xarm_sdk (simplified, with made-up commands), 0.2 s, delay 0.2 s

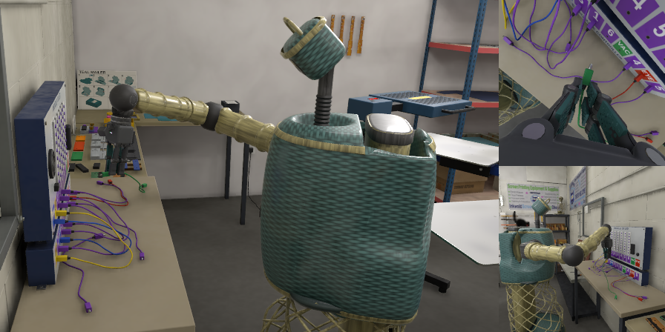R 692 -83 189, 9 13 -99, 79 -62 -1, 12. Base. Camera 46 1353 694, 14 -95 -30, -99 -16 5
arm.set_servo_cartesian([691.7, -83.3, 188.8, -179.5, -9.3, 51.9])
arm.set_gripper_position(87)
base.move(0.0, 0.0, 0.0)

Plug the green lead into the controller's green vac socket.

arm.set_servo_cartesian([745.1, -75.4, 144.0, -179.8, -10.8, 25.3])
arm.set_gripper_position(0)
